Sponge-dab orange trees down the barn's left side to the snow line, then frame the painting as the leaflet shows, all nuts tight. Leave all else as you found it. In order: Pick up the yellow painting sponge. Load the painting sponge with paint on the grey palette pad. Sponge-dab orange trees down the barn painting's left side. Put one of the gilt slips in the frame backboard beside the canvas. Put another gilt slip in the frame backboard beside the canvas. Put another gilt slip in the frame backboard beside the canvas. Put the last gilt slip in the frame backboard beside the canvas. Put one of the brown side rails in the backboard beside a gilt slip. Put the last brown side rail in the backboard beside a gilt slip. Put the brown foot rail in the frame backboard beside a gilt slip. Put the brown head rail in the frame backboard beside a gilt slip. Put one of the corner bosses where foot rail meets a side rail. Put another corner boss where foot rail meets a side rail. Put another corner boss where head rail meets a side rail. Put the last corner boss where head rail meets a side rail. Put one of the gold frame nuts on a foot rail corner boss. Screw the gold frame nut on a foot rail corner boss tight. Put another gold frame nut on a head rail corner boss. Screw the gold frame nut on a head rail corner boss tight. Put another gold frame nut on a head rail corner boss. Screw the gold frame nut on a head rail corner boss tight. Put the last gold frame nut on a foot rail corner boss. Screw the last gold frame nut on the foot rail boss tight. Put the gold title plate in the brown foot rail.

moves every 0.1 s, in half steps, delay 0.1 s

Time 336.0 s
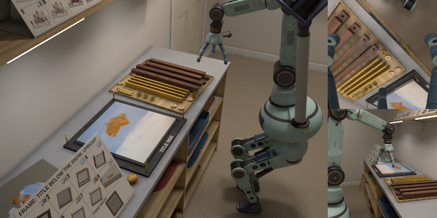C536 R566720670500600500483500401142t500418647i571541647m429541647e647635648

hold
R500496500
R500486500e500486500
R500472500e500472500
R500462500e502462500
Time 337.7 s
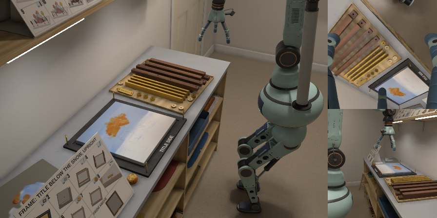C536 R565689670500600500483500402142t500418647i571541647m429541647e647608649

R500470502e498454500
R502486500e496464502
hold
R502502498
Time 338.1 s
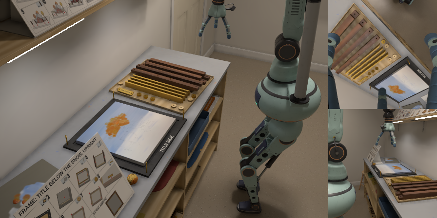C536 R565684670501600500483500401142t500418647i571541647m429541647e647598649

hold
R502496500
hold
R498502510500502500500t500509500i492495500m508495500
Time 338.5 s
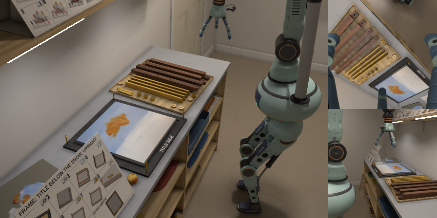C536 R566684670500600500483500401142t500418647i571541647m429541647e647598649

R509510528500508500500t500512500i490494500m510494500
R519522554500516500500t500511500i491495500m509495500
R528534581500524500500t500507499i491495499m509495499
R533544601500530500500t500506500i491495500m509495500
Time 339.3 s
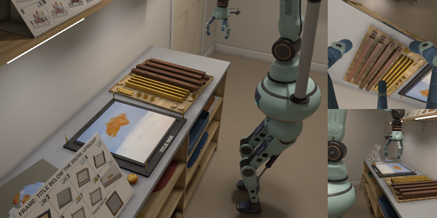C536 R578698702500600499451499413099t500438647i548528647m452528647e640599652

R570548594504532500500t500508500i490494500m510494500
R580548590502532498500t500508500i491495500m509495500
R586548584502534498500t500508500i496498500m504498500
R590546578502532500500t500509500i497498500m503498500
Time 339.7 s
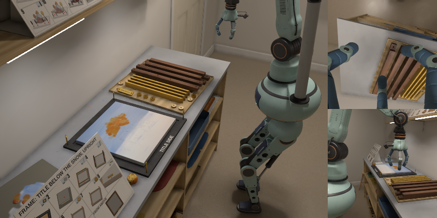C536 R594709722500600499431499427074t500449647i537521647m463521647e635601660

R596546570502532500500t500501499i497498499m503498499
R602548562502532498500t500508499i487492497m513492497
R607548551504532498500t500505500i499500500m501500500
R611546541504532498500i503502501m497502501
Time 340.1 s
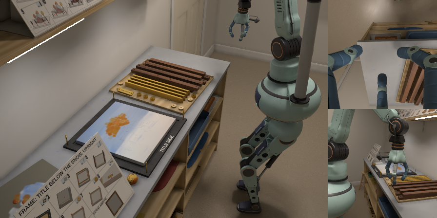C536 R615720737499600499416499446057t500457646i529516645m471516645e635603671

R615546531502532498500t500502500
R617546525500532498500t500501500
R619548519500532498500
R618548509502530498500
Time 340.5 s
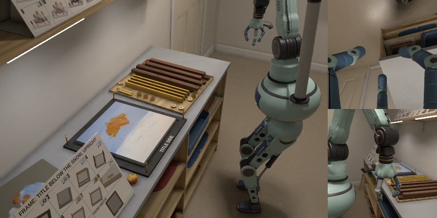C536 R640730744499600499405499468063t500460646i534520647m466520647e640605681

R620548497502532498500
R618546489502532496500
R618546479500532496500
R615546473500530498500
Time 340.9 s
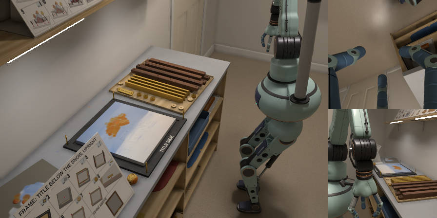C536 R666740743499600500400499492063t500460646i534520647m466520647e650608691

R613546469500530498500
R603542471500528498500
R577530478500520498500
R550520485500512498500
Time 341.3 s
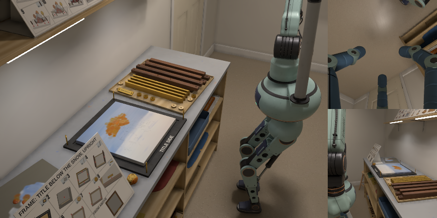C536 R689749737499600500401499513063t500460646i534520647m466520647e664613697

R522510493500506498500
R506502500
hold
hold
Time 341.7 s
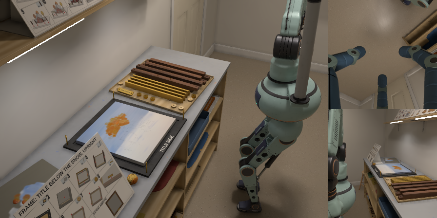C536 R694751735499600500401499517063t500460646i534520647m466520647e668614699

hold
B502503503
B504508507
B506512511
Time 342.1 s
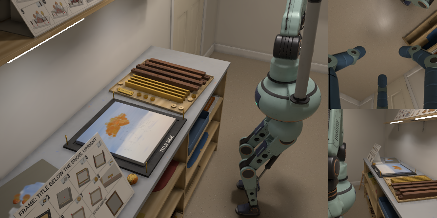C536 R693751735499600500401499516063t500460646i534520647m466520647e668614698

B508516515
B511520518
B513524521
B514527524
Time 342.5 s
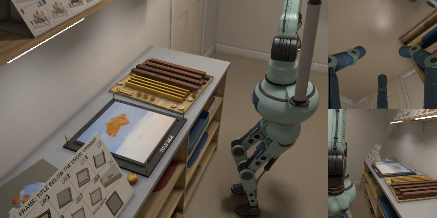C536 R683751730499600500401500511063t500460646i534520647m466520647e661614693

B515531527
B516533529
B517535531
B518536533
